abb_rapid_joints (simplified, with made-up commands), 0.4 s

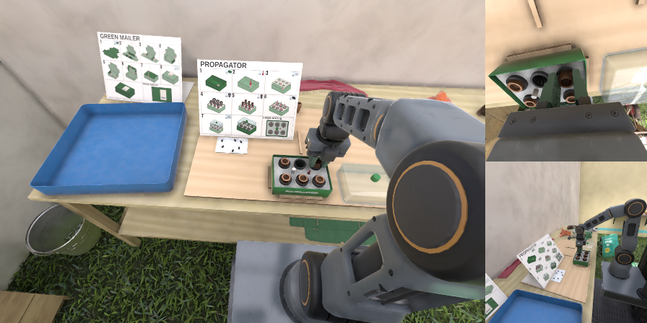R joints 5 -3 126 0 57 -4, 380 -28 72, 0 0 -100, -1 -100 0, 24. Torso joints 218. Base. Camera 13 171 553, 59 3 -81, 6 -100 0
MoveAbsJ [4.9,-3.2,126.3,-0.1,56.9,-4.2], v10, fine, tool0;
g_MoveTo 23.8;
Set_torso [218.0];
Set_base [0.0,0.0,0.0];

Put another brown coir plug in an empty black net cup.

MoveAbsJ [4.9,-2.6,126.9,-0.1,55.7,-4.1], v20, fine, tool0;
g_MoveTo 32.7;
